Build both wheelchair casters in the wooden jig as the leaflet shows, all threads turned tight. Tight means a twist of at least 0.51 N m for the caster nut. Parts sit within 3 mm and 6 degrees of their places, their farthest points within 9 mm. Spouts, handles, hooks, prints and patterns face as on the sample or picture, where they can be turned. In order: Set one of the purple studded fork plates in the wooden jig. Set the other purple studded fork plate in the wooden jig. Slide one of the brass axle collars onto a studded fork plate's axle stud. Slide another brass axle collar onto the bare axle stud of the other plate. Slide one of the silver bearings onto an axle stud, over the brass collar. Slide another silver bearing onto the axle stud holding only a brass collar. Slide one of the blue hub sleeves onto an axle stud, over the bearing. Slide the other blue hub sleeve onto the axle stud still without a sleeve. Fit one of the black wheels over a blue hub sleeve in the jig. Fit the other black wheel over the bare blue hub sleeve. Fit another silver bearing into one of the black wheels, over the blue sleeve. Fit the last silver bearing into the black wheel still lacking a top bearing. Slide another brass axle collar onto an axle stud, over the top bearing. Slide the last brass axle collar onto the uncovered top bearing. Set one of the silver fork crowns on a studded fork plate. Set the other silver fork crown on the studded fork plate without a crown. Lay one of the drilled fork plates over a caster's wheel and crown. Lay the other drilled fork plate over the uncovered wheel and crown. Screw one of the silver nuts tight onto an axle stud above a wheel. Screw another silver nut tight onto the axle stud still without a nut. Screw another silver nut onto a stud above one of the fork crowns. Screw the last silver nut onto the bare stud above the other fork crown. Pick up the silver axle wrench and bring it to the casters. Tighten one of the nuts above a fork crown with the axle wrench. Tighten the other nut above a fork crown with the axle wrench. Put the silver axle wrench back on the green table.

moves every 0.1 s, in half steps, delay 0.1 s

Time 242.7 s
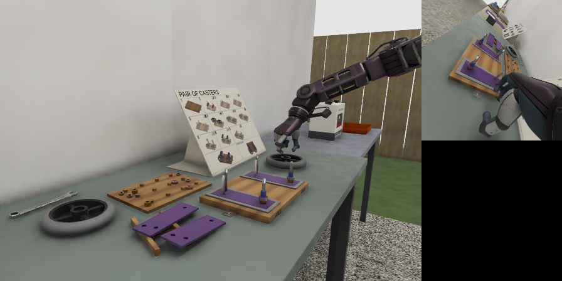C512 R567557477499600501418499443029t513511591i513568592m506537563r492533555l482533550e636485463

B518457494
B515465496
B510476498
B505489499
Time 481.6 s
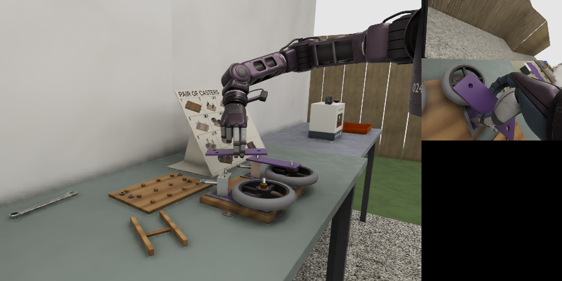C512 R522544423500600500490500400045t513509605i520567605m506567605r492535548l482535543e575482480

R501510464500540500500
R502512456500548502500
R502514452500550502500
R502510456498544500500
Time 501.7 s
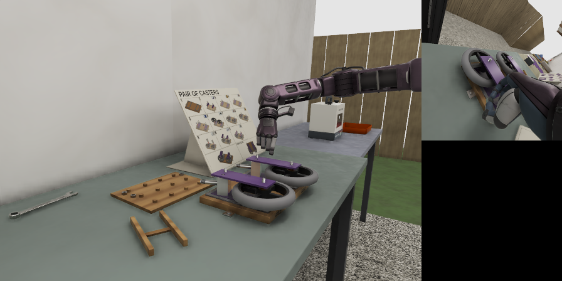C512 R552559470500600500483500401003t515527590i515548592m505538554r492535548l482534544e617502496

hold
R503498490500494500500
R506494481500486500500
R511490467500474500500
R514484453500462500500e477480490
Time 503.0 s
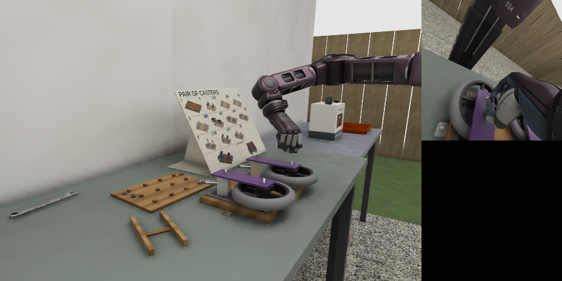C512 R560550444500600499559500419003t515527590i515548592m505538554r492535548l482534544e601488485

R508492477502482500500e484474481
R505498491500494500500
hold
hold
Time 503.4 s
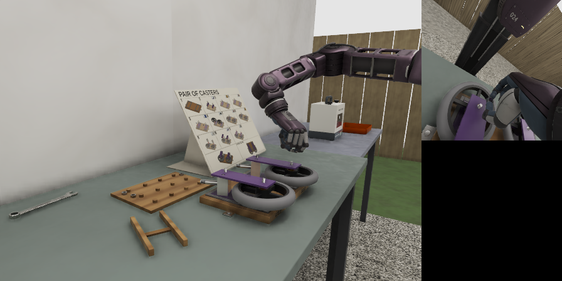C512 R561549441500600500566500425003t515527590i515548592m505538554r492535548l482534544e599485483

hold
R500502496t500506498i501493495m500500499l500501499
R500506498r500501499
R502512498t500507498
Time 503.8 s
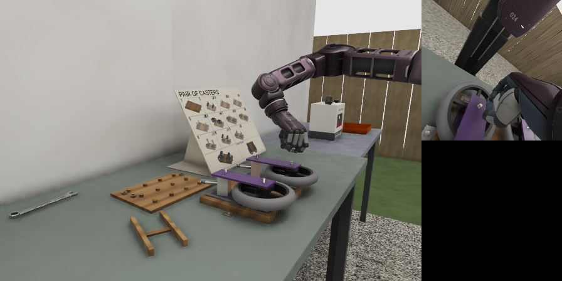C512 R561550441500600500565500424003t515527591i515548591m505538554r492535548l482535544e599485483

R502518498m500500499
R502520498
R502520498
R502516498
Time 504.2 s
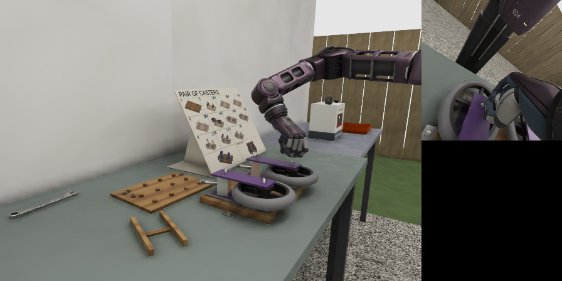C512 R561553441500600500565500424003t515527591i515548591m505538553r492536547l482535543e599487483

R502512498502500500500
R502508498
R502506498500506500500
R500502498500544502500e526492524
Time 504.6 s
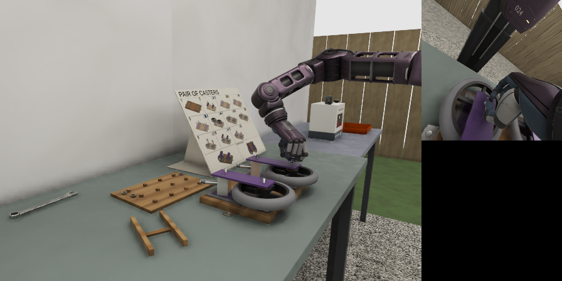C512 R561556441500600500565500424003t515527591i515548591m505538553r492536547l482535543e598489483

R500500498500586502500
R500500500500606500500
R500500500500610500500
R498498500500606500500
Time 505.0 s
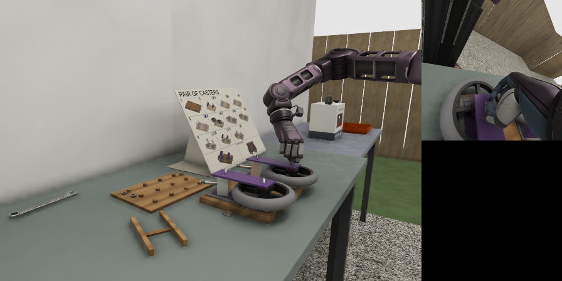C512 R560556441500600501513501401003t514527591i515548591m505538553r492536547l482535543e607487490

R498498500498598502500e555478529
R500498500498584502500e542486520
R502498500500568502500e531486513
R502500498500558500500e519488506
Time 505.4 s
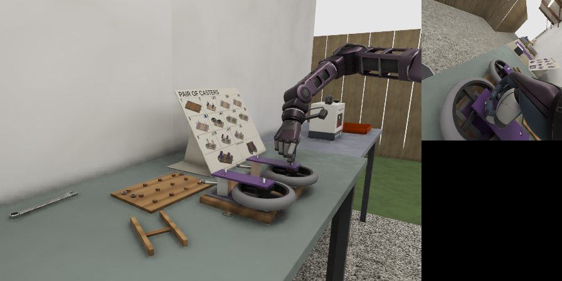C512 R560556442500600501445501416003t514528591i515548591m505538553r492536547l482535543e619482497

R500500498500552500500e515502507
R500500498500548500500e515518511
R500500500500548500500
R500500500500552500500
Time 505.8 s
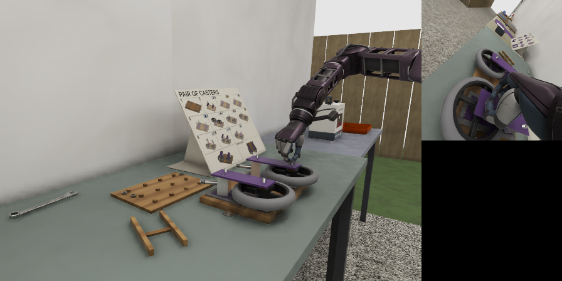C512 R560556442500600501422501437003t514528591i515548591m505538553r492536547l482535543e621483498

R500500500500558500500
R500500500500570502500
R500500500500582502500
R500500500500596502500e454522478
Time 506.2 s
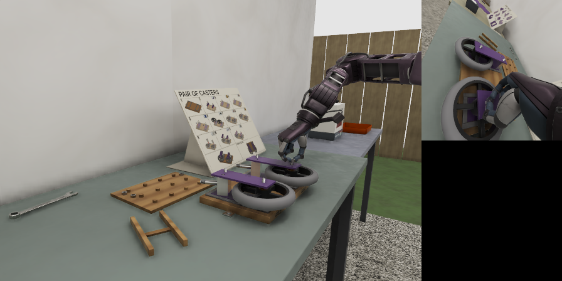C512 R560556442500600501403500477003t514528591i515548591m505538553r492536547l482535543e622490499

R502500498500604500500e426488462
R502502496498608500500t501507497i501493497e400444433
R502500496500604500500e389398404
R502498502504570500500e422412419
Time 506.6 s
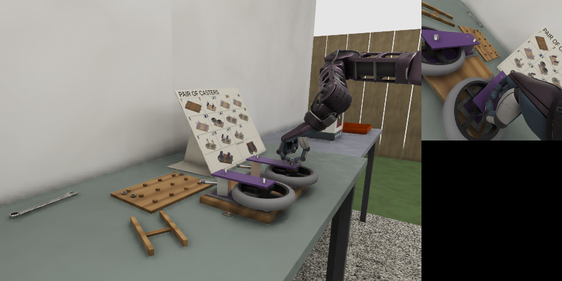C512 R561556442500600499416500555003t515528590i515549591m505538553r492536547l482535543e603483486

R500498504504530500500
R502500504
hold
hold
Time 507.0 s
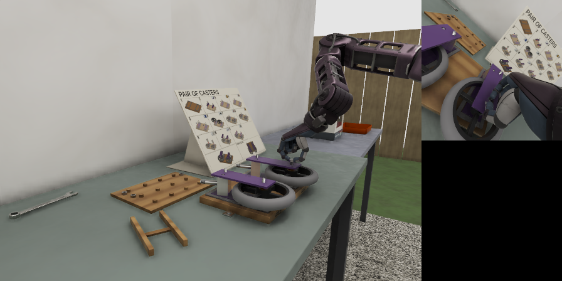C512 R561556443499600500424499566002t515528590i515548591m505538553r492536547l482535543e599478482

Rt501503498i501496498e497490494
R500498496t500500499i500499500
Rt500498500i500502500
R502498498500494500500t500496500i500505500e502492498
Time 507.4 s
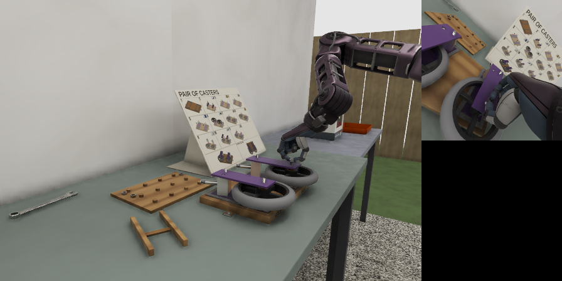C512 R561556443500600500424500565004t515527590i515549592m505538553r492536547l482535543e599476481

R500498498500456500500t500495501i499507500m500499502r500500501l500500501e528486524
R498500496500412498500t500496500i499506500m500500505r500499504l501498503e561498553
R500500498500390498500t500499500i499503500m500500506r500499503l500499503e589528578
R500500498500386500500m500500505r500498505l501498504e598548580
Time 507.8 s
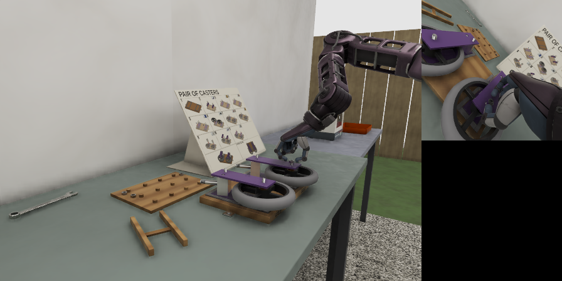C512 R560556442501600500405501531012t515522591i514556592m505537556r492535550l482534545e604475485

R498498498500396502500m500500504r500499504l500499503e582544559
R498500496500410502500m500499503r500499504l500499503e555528535
R497500494498424500500m500500503r500500502e529510515
R498500496498434500500e512498505
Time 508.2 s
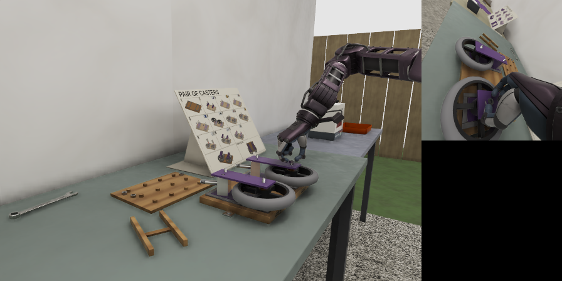C512 R560556442501600501408501462011t515523590i514556592m505536561r492534554l482533549e619483497

R498498498500444502500r500500501l501500501e502496500
R500498498500450502500e502506502
R502500496500450500500e498522502
R502500496500448500500
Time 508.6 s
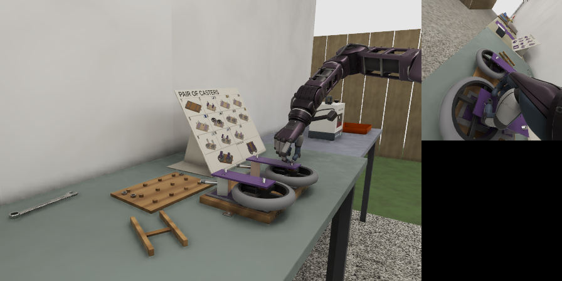C512 R560556442500600500429500429011t515523590i514556592m505537562r492534555l482533550e621483497

R500500496500442500500
R502500496500432500500
R502500496500416500500
R501500494500400500500
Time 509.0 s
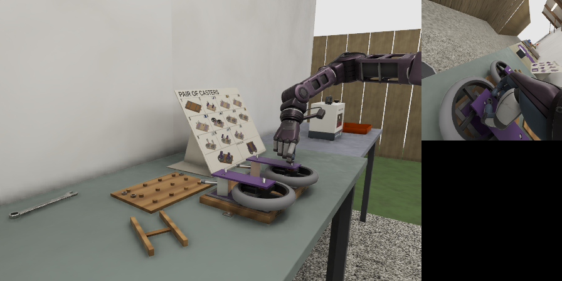C512 R560556442500600500466500406011t515523590i514556592m505537562r492534556l482533550e619490497

R501500494500390500500e430516460
R503500494500386500500e423498449
R504498496502384500500
R504498498502390500500
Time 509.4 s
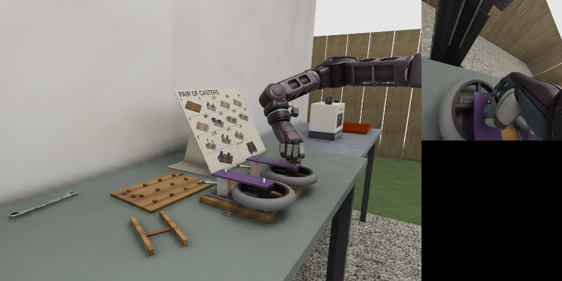C512 R560556441500600500542500409011t515523590i514556592m505537562r492534556l482533550e606494490

R504500500502428500500e445440443
R502498500
hold
hold
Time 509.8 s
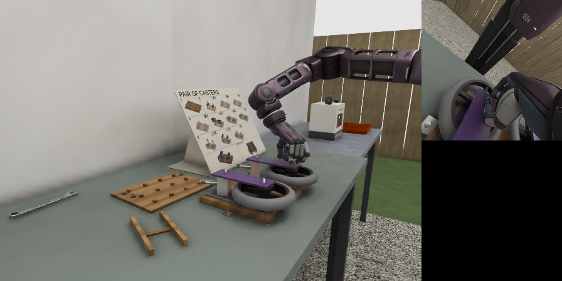C512 R560556441500600500575500434011t515523590i514556592m505537562r492534556l482533550e595487479

hold
R502498498t500505500i501495500
R504498500
Ri501495500
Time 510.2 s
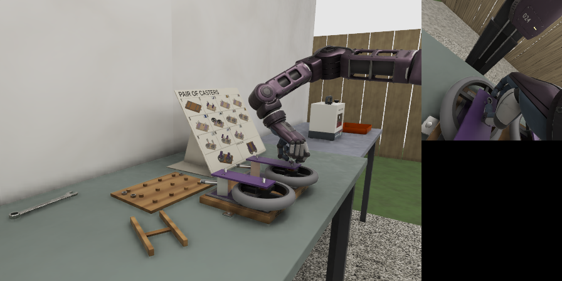C512 R560556441500600500575500434008t515525591i515554592m505537562r492534556l482533550e595487479

R502502500i500495500
Rt500497500i500495500
Ri500495500
Rt500499500i500499499
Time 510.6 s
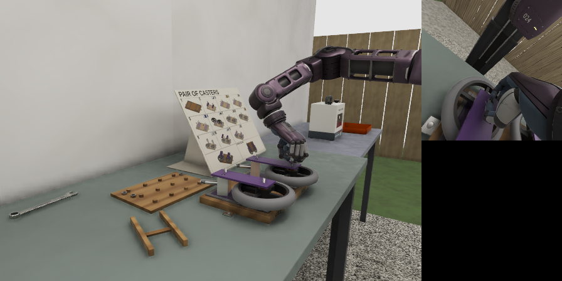C512 R561557441500600500575500434004t514526590i515549592m505537562r492534556l482533550e595487480

R500500498500506500500t501504499i501497498m500500498r500500499l500500499
R500500498500546500500t501506498i501496497m500500497r500500497l500500498
R498500498500588502500i501495497
R498498500500610502500t500506498i501494497m500500497l501500498
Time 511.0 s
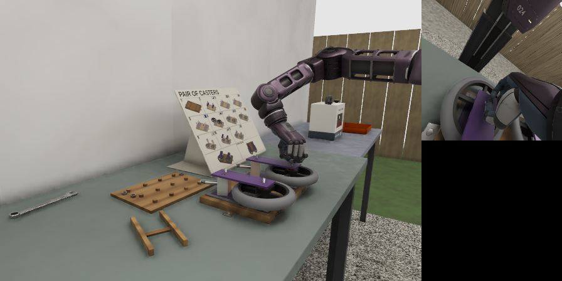C512 R561557441500600501560500420003t515526590i516548591m506537560r492534554l482533549e597487482

R498498502500614500500t500506498i501493497m500500497r500500498l501500498
R498500502498614500500r500500498e573494550
R498500502498608502500m500500497r500500498l500500498
R500500502498594502500r500500498l500500498e548476524
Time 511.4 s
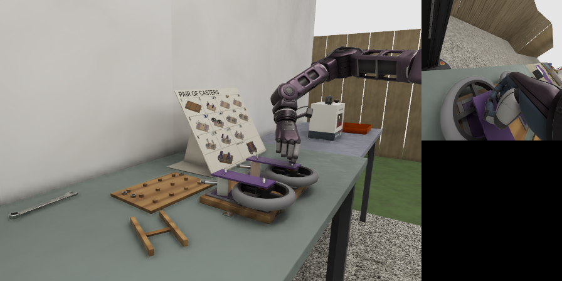C512 R560557442500600501484501401003t515527590i515548592m506537557r492534551l483533547e612486493

R500500500500578500500e533474513
R500500500500564500500i502492496m500500498r500500498l500501498e521476506
R500500500500556500500e512484503
R502500498498550500500e515506509
